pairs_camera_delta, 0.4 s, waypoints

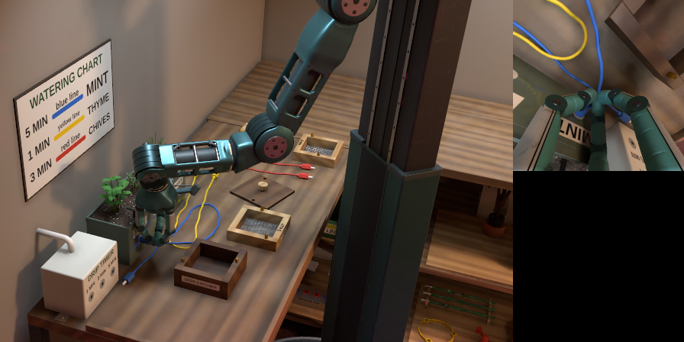R -232 159 1664, -7 89 45, -12 44 -89, 0, tips 0 -11 153, 6 4 151, -4 2 152. Base. Camera 1042, 6 -86 -50

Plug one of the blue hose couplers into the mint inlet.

position x=-10 y=-3 z=+1 rotation rx=+0.2 ry=-0.6 rz=+1.6 grip=+21 thumb thumb_x=+0 thumb_y=+23 thumb_z=-14 index index_x=-24 index_y=-14 index_z=-19 middle middle_x=+25 middle_y=-14 middle_z=-21 | base forward=+0 left=+0 turn_left=+0.0
